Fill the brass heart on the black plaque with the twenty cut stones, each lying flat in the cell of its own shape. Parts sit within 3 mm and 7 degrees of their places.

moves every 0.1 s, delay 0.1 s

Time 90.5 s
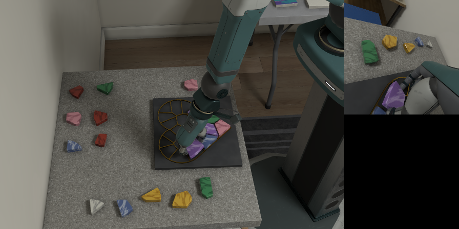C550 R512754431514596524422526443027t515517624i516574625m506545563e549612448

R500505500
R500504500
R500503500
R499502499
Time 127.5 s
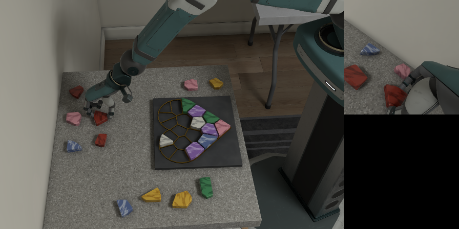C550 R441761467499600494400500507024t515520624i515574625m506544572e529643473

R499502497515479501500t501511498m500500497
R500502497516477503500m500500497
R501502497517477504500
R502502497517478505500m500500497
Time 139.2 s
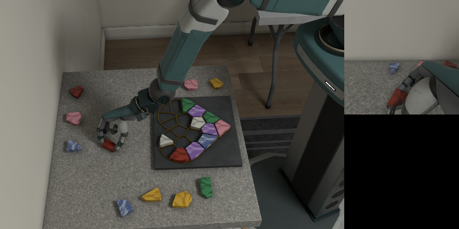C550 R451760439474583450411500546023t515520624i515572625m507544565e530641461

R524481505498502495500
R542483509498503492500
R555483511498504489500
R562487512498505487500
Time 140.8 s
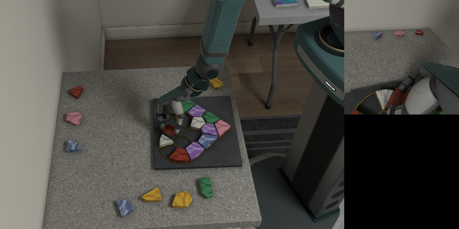C550 R495753447495585448423530556023t516520624i515572625m507545563e543615464

R501509500
R500507500
R500505501
R500504501
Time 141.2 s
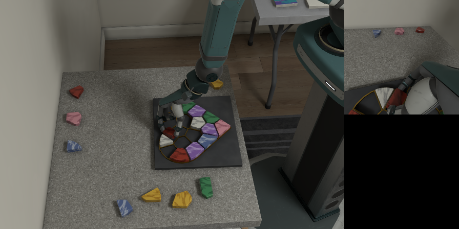C550 R495756447495585448423530556023t516520624i515572625m507545563e541618463

R499503501500500501500
hold
R499502501
hold
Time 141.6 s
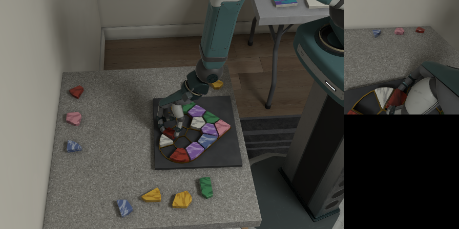C550 R495756447494585448423529556023t516520624i515571625m507545563e540619463

hold
hold
Rt500506499i500496499
R500500500t500501500i500500501
R500499500t500498500i500502500
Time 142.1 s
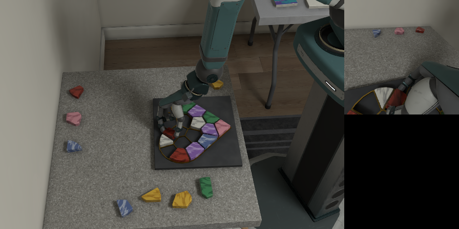C550 R495756448494585448423529556024t516519624i515571625m507545563e540619463

R500497501t500496500i500504500
R500493501t500491500i500509500m500499503
R500489500i500510500m500499506
R500486500t500496500i500507500
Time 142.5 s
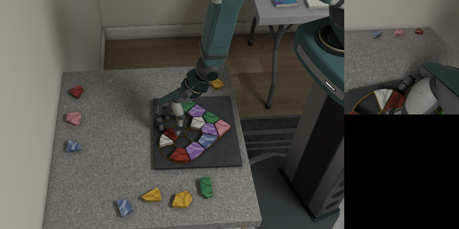C550 R495754448494585448423529556033t516513624i515578626m507544565e541617464

R497485500m500500506
R483492503503496499500m500500505
R464500507507491500500m500500504
R446505510510486501500m500500503
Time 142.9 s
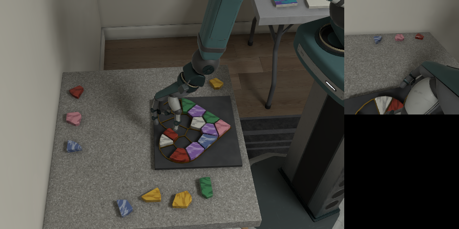C550 R491749449496587451421528554037t516511624i515582625m507544572e544613465

R435506513512483501500t499501500
R431506515513482502500
R430506515513482503500
R430507515513482505500
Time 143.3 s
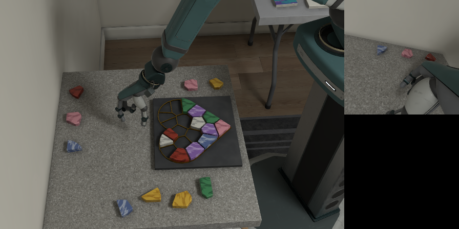C550 R464751454505594467409518538037t515511624i515582625m507544574e537622468

R431507515513482506500
R432507515513482506500
R433506515513482506500
R442506512512484506500
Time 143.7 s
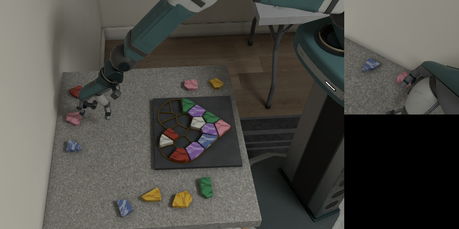C550 R436754461506599486401508515036t515512624i515582625m507544574e529640470

R454506509509488506500
R474504506505493505500
hold
hold
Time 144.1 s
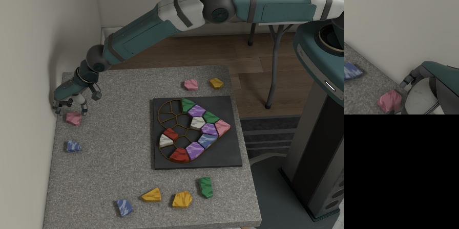C550 R420755465501600498400501500036t515512624i515582625m507544574e526661472

hold
R500508500t500505500i500495500
R501513500499501500500
R501515500i500495500
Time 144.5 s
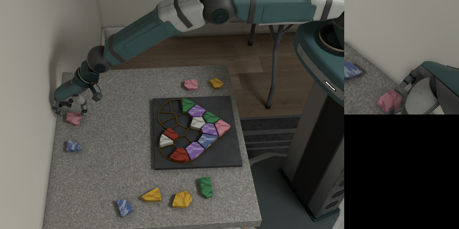C550 R420757465500600498400500500034t515514624i515580625m507544574e526661472

R500512500t500504500i500495500
R500508500t500504500i500495500
Ri500495500
Rt501500500i500499500
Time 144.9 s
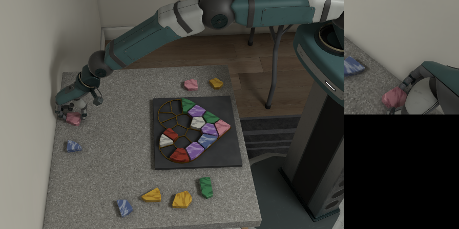C550 R420761465500600497400500501027t515518625i515575626m507544574e526665472

R500501500499501500500t500504499i500495499m500500499
R500502501496505500500t501508499i501492499m500500497
R500502502493510501500t500511498i501490498
R500502503489515502500m500500497
R501502503487518502500t501511498i501489498m500500497
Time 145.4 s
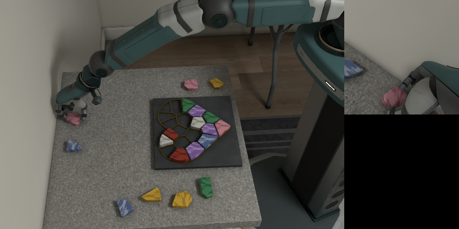C550 R420761465499600492400500508025t515518624i515573625m507544572e526665472

R502502503485519503500m500500497
R502502502485519504500m500500497
R502502502485519506500
R502502502485518507500m500500497
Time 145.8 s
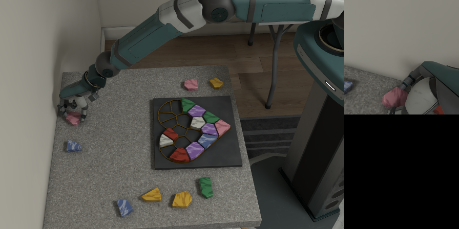C550 R420761466490596474406500534025t515519624i515573625m507544569e526661473

R503503502487515507500
R502502502490511506500
R501494501494506503500m500500497
R503485500
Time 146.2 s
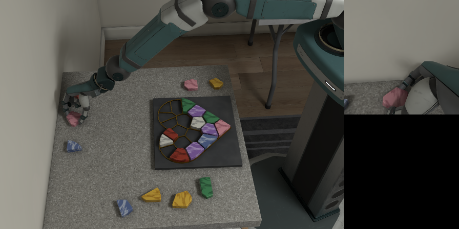C550 R420761466474588460416500554025t515519624i515573625m507544566e526659474

R515481497499500499500
R530482494499500497500
R545489491499499495500
R555496489500499494500
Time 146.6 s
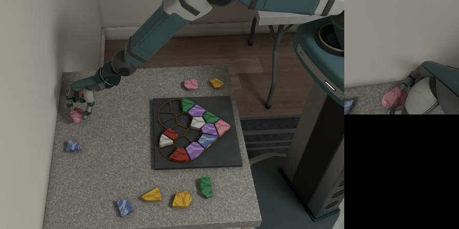C550 R427754465474587458417502556025t515519624i515573625m507544563e528647474

R560501487500498493500
R560500487500498493500
R561495487500498493500
R561489487500498493500
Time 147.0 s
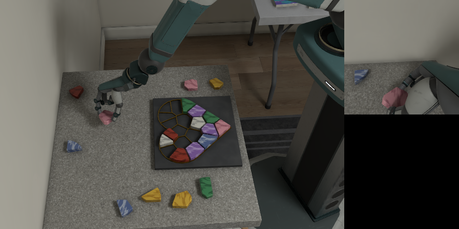C550 R451753460482588457416509554025t515519624i515573625m507544563e533631472

R561491486500497492500
R560497486500497492500
R560501486500497492500
R560502486500496492500
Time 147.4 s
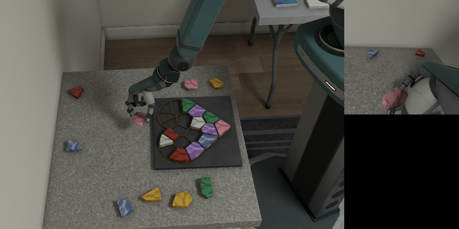C550 R476749455491589456416517551025t515519624i515573625m507544563e540618469

R561502486501495492500
R559502486501495493500
R551505488501495493500
R540507490501496494500
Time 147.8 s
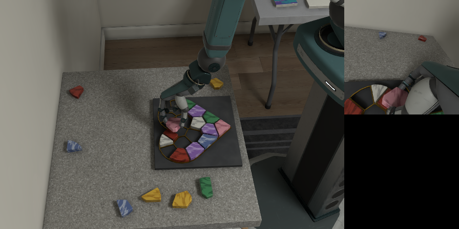C550 R501749450503590456415525547025t515519624i515573625m507544563e546611465

R523506493
hold
hold
hold
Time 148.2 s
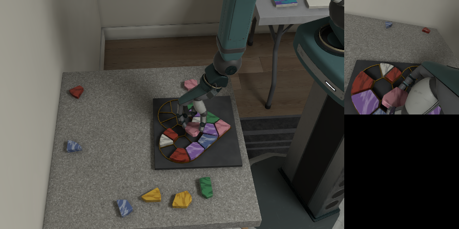C550 R512751448509590457415529544025t515519624i515573625m507544563e547610463

hold
R500501500
R501502500
R501505499500500500500
R501507499
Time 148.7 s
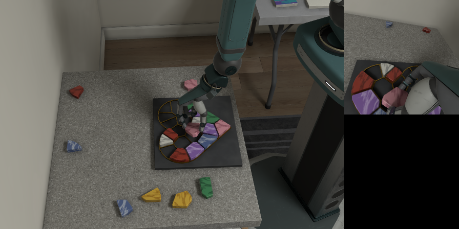C550 R512751447509590457415529544025t515519624i515573625m507544563e547610462

R501508499
R501508500
R500508500
R500506500
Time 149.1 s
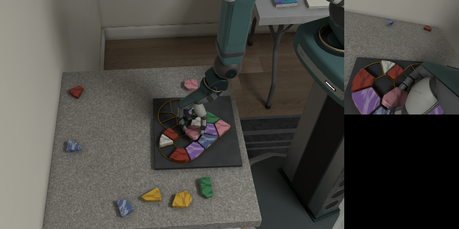C550 R513754447509590457415529544025t515519624i515573625m507544563e545613462

R499505501
R498503501
R498503501
R498502501
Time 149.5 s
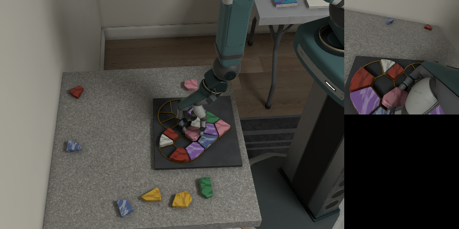C550 R512756447509590457415529544025t515519624i515573625m507544563e543614462

hold
hold
Rt500508499i501493499m500501499
R500500500t500503500i500498500m500501500
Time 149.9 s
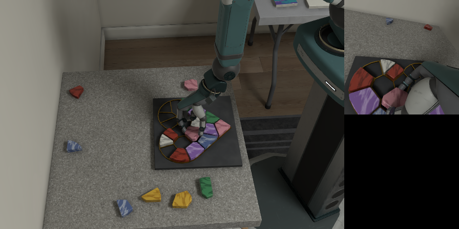C550 R512756447509590457415529544025t516518624i515572625m507544563e543615462

R500499500t500499500i500501500m500499500
R500497500t500497500i500503500m500499501
R500493500t500495500i500505500
R500489500t500493500i500508500m500500505
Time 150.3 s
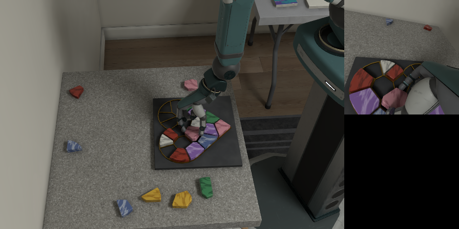C550 R512755447509590457415529544028t515516624i515575625m507544563e544614462

R500486500t500496500i500506500m500500506
R500485503501499500500t500499500m500499507
R501492515504496501500m500500506
R500500529508492502500m500500505
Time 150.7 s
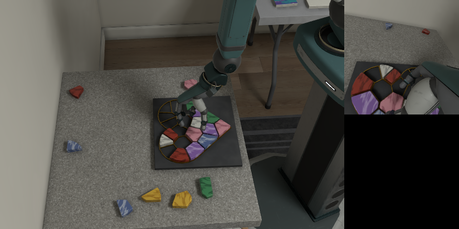C550 R512749449509590458414528543036t515511624i515581625m507543570e548609463

R500506544512488503500
R500508554515485503500
R501505558517484504500
R502502559518483505500
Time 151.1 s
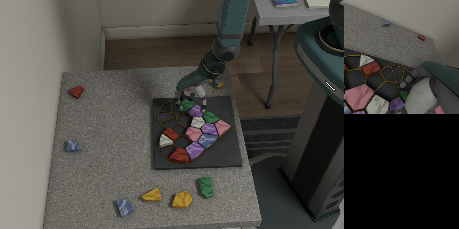C550 R512751468511597477407518531035t515512624i515581625m507543574e547609473

R502501559519483506500
R502503558520484506500
R503510551519487506500
R503517541516489505500
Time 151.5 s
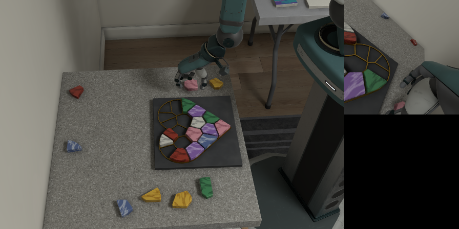C550 R513752492505600506401504512035t515512624i515582625m507543574e547610486

R502514524510494503500
hold
hold
hold
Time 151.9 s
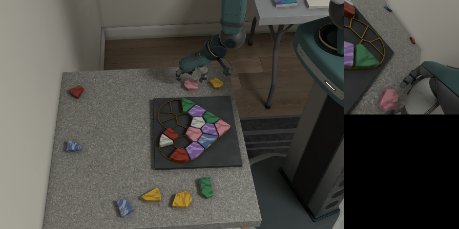C550 R513756501501598518400500504035t515512624i515582625m507543574e544616493

hold
R499507501500499500500t500505500i500495500
R500513501501499500500
R500514500i500495500
